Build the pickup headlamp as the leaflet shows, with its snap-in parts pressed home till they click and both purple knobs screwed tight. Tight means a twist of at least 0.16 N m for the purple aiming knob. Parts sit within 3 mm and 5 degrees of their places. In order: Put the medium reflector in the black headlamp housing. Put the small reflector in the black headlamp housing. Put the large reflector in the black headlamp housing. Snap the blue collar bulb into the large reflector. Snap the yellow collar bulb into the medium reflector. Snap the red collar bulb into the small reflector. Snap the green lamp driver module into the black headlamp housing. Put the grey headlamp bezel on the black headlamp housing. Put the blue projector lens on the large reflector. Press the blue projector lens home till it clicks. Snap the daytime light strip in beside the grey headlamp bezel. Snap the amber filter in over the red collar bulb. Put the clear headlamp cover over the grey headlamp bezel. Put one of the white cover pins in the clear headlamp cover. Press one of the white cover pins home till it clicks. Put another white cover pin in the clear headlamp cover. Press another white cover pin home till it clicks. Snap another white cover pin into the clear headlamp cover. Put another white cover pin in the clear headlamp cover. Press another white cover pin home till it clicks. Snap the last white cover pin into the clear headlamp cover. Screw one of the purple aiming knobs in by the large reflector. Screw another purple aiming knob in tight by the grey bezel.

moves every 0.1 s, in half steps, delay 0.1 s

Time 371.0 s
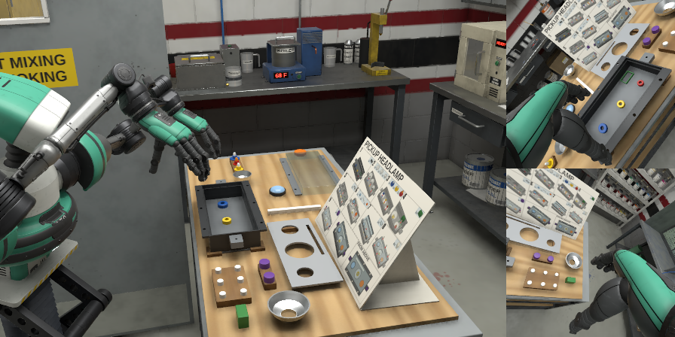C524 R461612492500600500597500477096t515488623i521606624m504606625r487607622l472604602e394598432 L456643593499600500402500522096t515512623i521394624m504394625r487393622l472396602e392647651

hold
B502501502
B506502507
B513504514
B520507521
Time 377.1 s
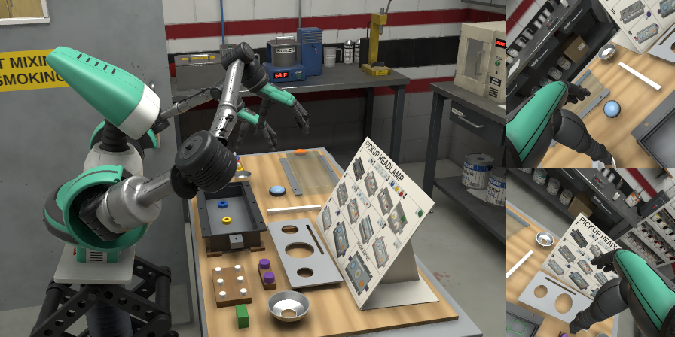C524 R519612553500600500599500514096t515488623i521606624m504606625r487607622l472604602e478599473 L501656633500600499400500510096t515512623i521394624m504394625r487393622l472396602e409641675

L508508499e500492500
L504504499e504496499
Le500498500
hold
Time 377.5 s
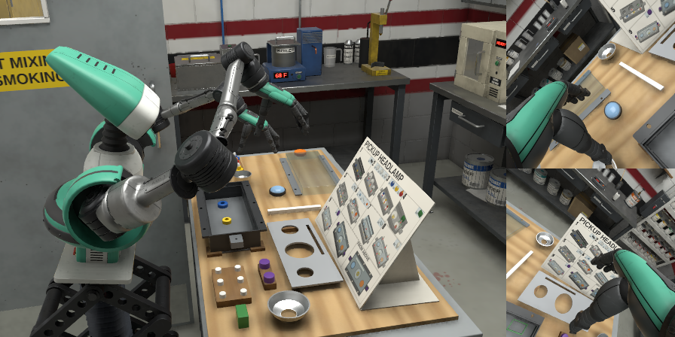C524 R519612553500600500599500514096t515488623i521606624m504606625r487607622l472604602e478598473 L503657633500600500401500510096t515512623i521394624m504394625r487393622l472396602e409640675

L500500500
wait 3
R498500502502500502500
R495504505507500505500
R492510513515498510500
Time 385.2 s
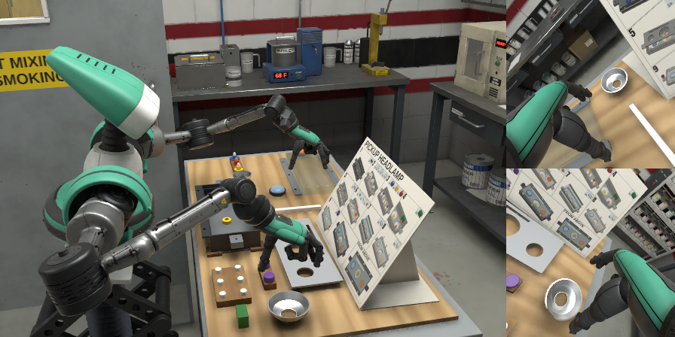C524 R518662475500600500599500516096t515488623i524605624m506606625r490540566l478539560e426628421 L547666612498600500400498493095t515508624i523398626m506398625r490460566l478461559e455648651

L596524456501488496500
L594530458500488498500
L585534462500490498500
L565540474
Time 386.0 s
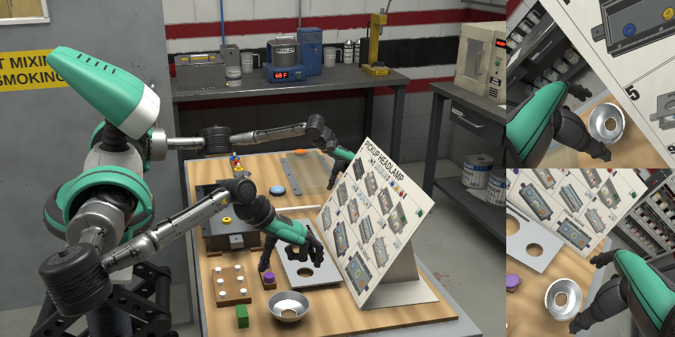C524 R518662475500600500599500516096t515488623i524605624m506606625r490540566l478539560e426628421 L571677601499600500401499484095t515508624i523398626m506398625r490460566l478461559e469646628

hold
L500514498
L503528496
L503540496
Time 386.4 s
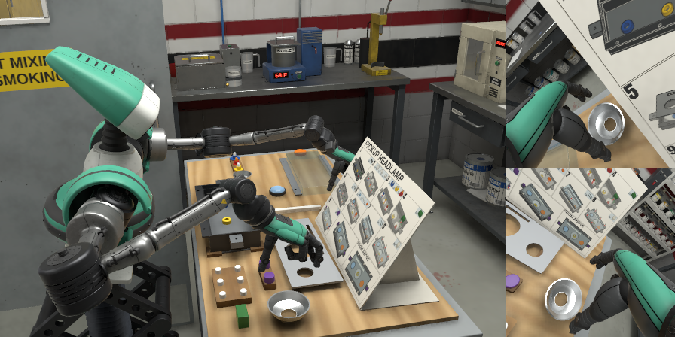C524 R518662475500600500599500516096t515488623i524605624m506606625r490540566l478539560e426628421 L571680601500600500401500484095t515508624i523398626m506398625r490460566l478461559e469648628

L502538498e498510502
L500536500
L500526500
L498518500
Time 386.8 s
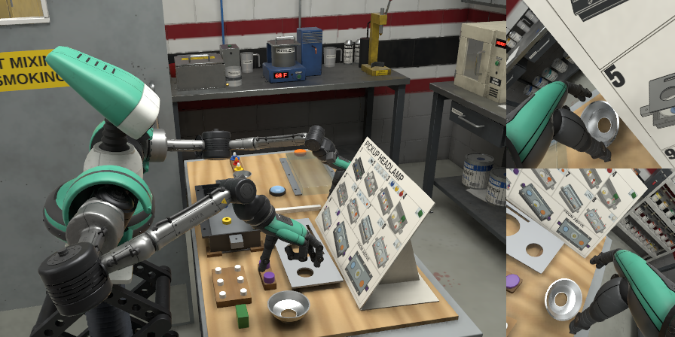C524 R518662475500600500599500516096t515488623i524605624m506606625r490540566l478539560e426628421 L572687600500600500401500484096t515509624i523398626m506398625r490460566l478461559e469650628

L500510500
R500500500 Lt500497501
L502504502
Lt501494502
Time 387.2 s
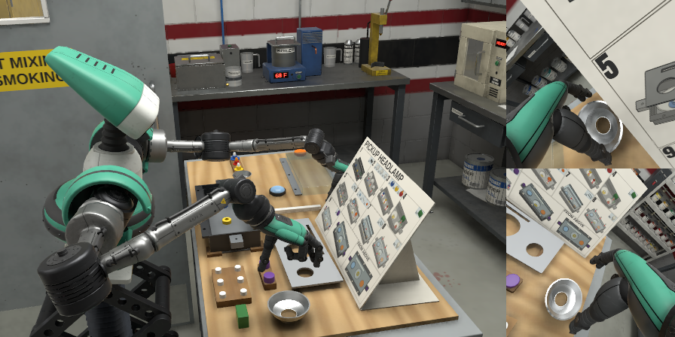C524 R518662475500600500599500516096t515488623i524605624m506606625r490540566l478539560e426627421 L571688600499600500401499484096t515512623i523398626m506398625r490460566l478461559e469650628

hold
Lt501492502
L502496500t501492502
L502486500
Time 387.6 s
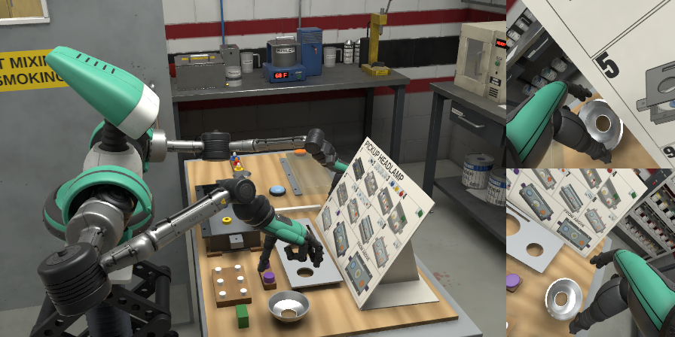C524 R518662475500600500599500516096t515488623i524605624m506606625r490540566l478539560e426627421 L572688600499600500401499484095t515508624i523398626m506398625r490460566l478461559e469650628

L500470500
L498458500
L498452500t499503500
L500458500t499504499
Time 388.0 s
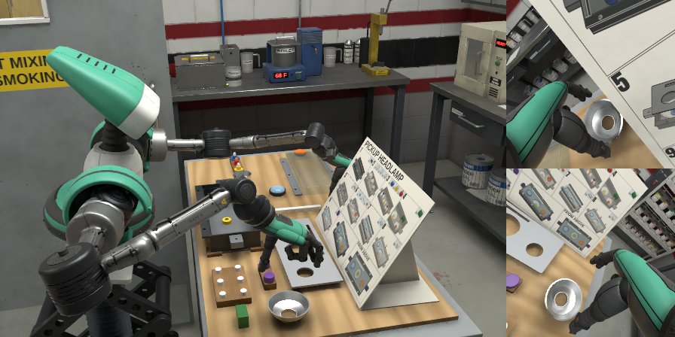C524 R518662475500600500599500516096t515488623i524605624m506606625r490540566l478539560e426627421 L572681601500600500401500484091t516505625i523398626m506398625r490460566l478461559e469647628

L500470498
hold
hold
hold
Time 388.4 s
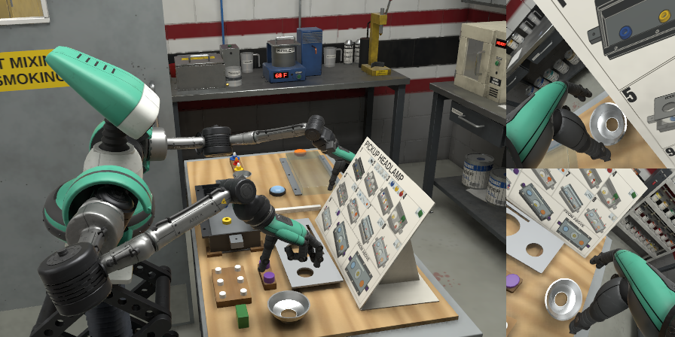C524 R518662475500600500599500516096t515488623i524605624m506606625r490540566l478539560e426627421 L572677600500600500401500484095t515508624i523398626m506398625r490460566l478461559e470646628

L500512498
L501526494
L499538492
L499540494
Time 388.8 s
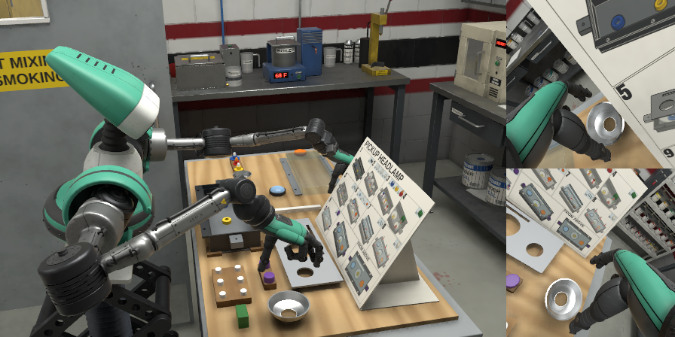C524 R518662475500600500599500516096t515488623i524605624m506606625r490540566l478539560e426627421 L572681599500600500401500484095t515508624i523398626m506398625r490460566l478461559e469648627

L499534496
L500528500
L500518500
L500512500
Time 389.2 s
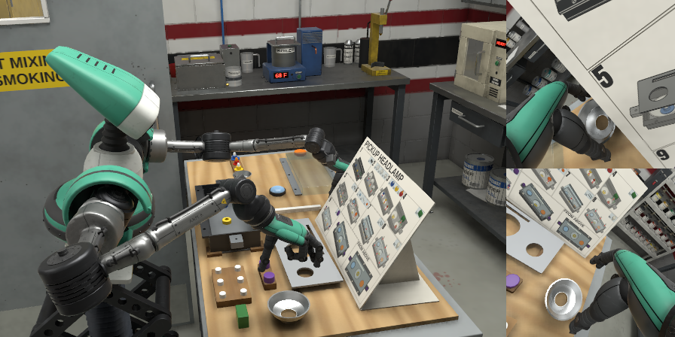C524 R518662475500600500599500516096t515488623i524605624m506606625r490540566l478539560e426627421 L572687599500600500401500484095t515508624i523398626m506398625r490460566l478461559e469651627

hold
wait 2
Lt500496500i500502500m500503500
Lt500494500i500504500m500505500
Li500504500m500505500
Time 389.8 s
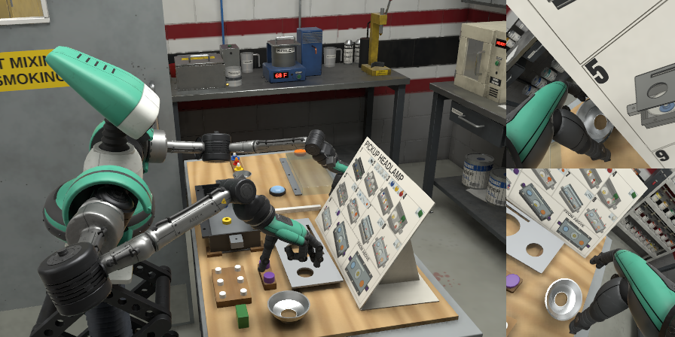C524 R518662475500600500599500516096t515488623i524605624m506606625r490540566l478539560e426627421 L572688599500600500401500484091t515506624i523400626m506399625r490460566l478461559e469651627

Lt500495500i500504500m500505500
Lt500494500i500504500m500505500
Lt500494500i500504500m500505500
Lt500494500i500503500m501505500
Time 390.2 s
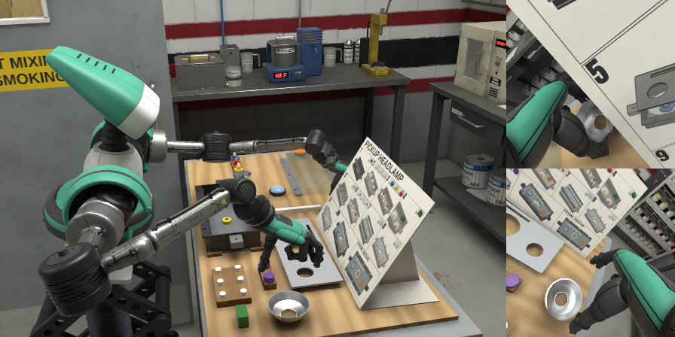C524 R518662475500600500599500516096t515488623i524605624m506606625r490540566l478539560e426627421 L572688599500600500401500484079t515499624i523405626m506405625r490460566l478461559e469651627

Lt500498500i500499500m501501500
Lt500492501i500502500m500503500r500500499
Lt501486501i500505501m500505500r500500497l501500497
Lt501484501i500508501m500508500
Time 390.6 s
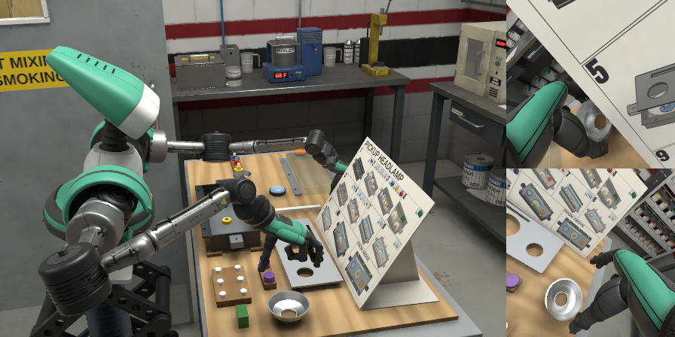C524 R518662475500600500599500516096t515488623i524605624m506606625r490540566l478539560e426627421 L572688599500600500401500484077t515498624i523405625m506406625r490460565l478461559e469651627

Lt501485500r500500497
Li499508501m500509500r500500497l501500498
Ll501500498
Lr500500497l500500498
Lr500500497l500500498
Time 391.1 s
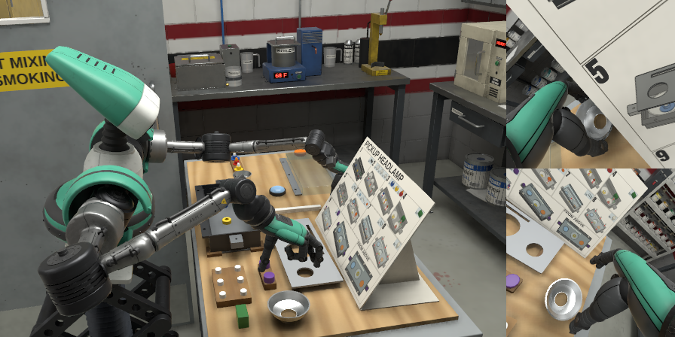C524 R518662475500600500599500516096t515488623i524605624m506606625r490540566l478539560e426627421 L572688599500600500401500484075t515496625i524406626m506407625r490460561l479461555e469651627

L498488500
L498470500r500499497l500499498
L494446499
L486428498e502468512
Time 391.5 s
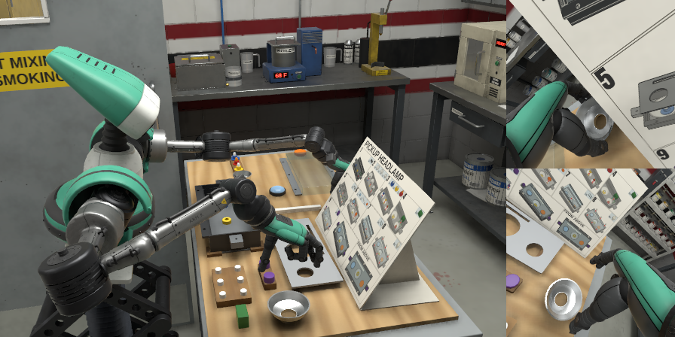C524 R518662475500600500599500516096t515488623i524605624m506606625r490540566l478539560e426627421 L572685599500600500401500484075t515497625i524406626m506407625r491460558l479460553e469650627

Re496494499 L478426497r499499499l500499499
L474442498
L478464497
L490484498t500485500r500498499l500499499
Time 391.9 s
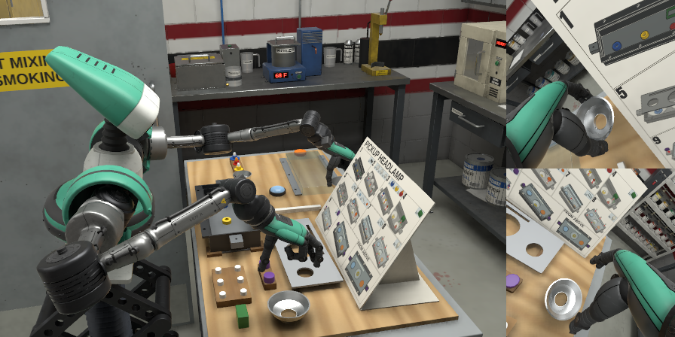C524 R518662475500600500599500516096t515488623i524605624m506606625r490540566l478539560e426627421 L567671598500600500401500484075t515497625i524406626m506407625r490459557l478459552e468645631

hold
hold
hold
hold
B492505501
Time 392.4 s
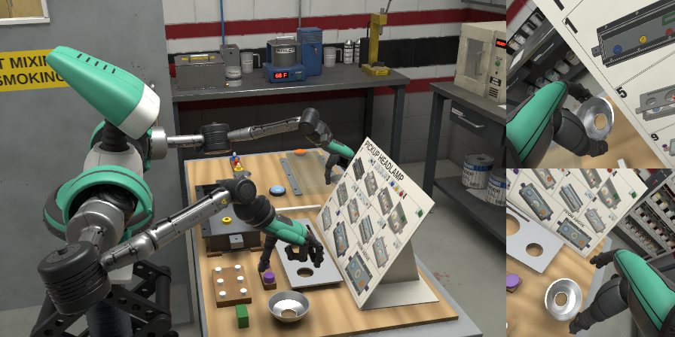C524 R518662475500600500599500516096t515488623i524605624m506606625r490540566l478539560e426627421 L567671598500600500401500484075t515496625i524406626m506407625r490457556l478458551e468644631

B480512502
L493496503 B469519502
B467520503
B471518503
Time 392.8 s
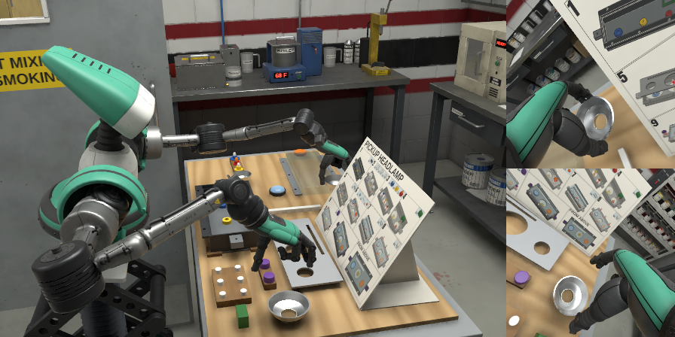C524 R509662479500600500599500517096t515488623i524605624m506606625r490540566l478539560e416627425 L558671602500600500401499484075t515496625i524406626m506407625r490457556l478458551e457644636

B483510502
hold
hold
hold
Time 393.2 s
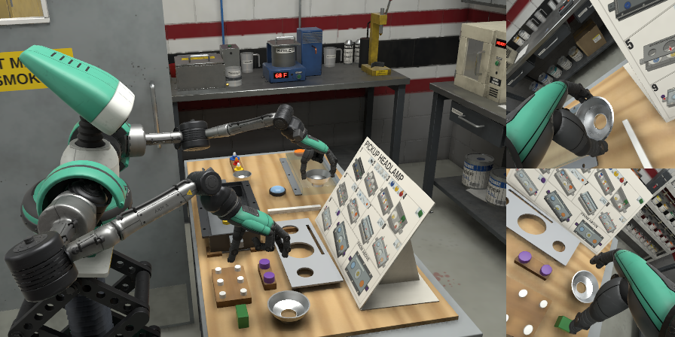C524 R503662482500600500599500517096t515488623i524605624m506606625r490540566l478539560e411627427 L550670606500600500401500483075t515496625i524406626m506407625r490457556l478458551e452645638

hold
hold
hold
hold
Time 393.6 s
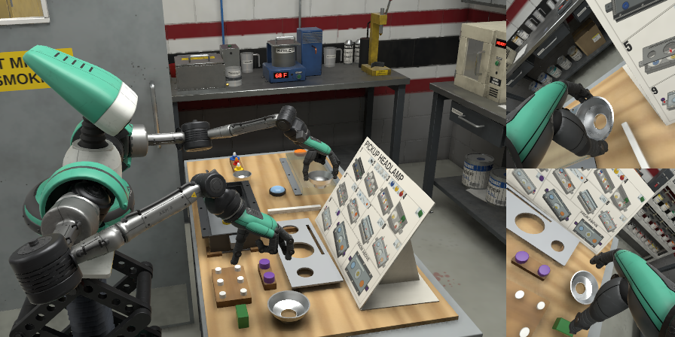C524 R502661482500600500599500517096t515488623i524605624m506606625r490540566l478539560e411627427 L550670606500600500401500483075t515496625i524406626m506407625r490457556l478458551e452644638

hold
hold
hold
L473496492500504500500
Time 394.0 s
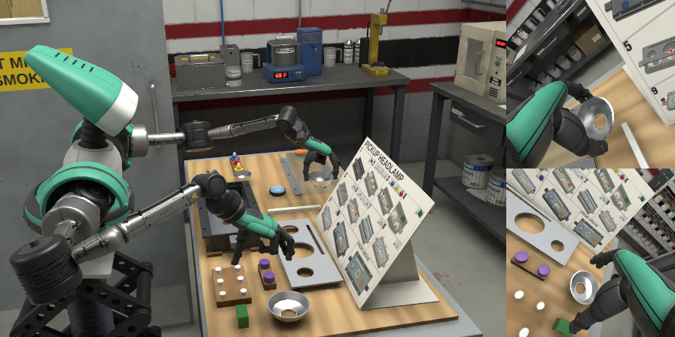C524 R503662482500600500599500517096t515488623i524605624m506606625r490540566l478539560e411627427 L551671606500600500401500483075t515496625i524406626m506407625r490457556l478458551e452644638

L448496481500510500500
L423494473500520500500
L410492469500530500500
L402492466500536502500
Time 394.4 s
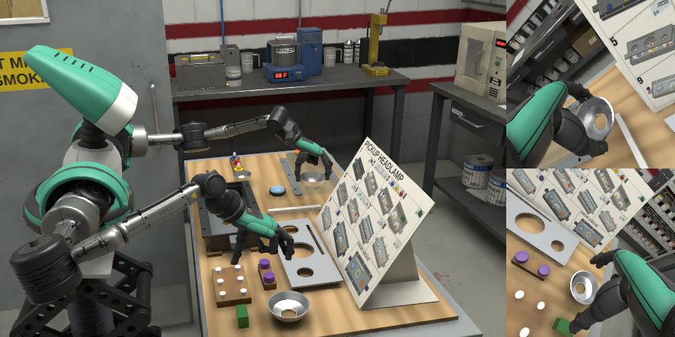C524 R503662482500600500599500517096t515488623i524605624m506606625r490540566l478539560e411627427 L540670602501600500400500492075t515496625i524406626m506407625r490457556l478458551e446649647

L402494466500538502500e461514550
L406494466500538502500
L410496469500540502500
L412494469500540502500
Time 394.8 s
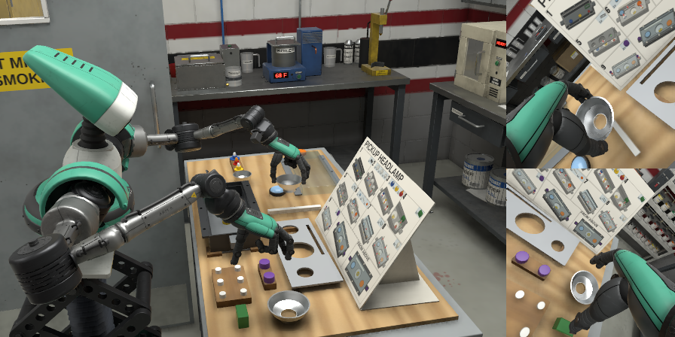C524 R503662482500600500599500517096t515488623i524605624m506606625r490540566l478539560e411627427 L521668596501600500402501518075t515496625i524406626m506407625r490457556l478458551e438652657

L412496469502540502500
L412496467500538502500
L412500467500540502500
L408502467500540502500
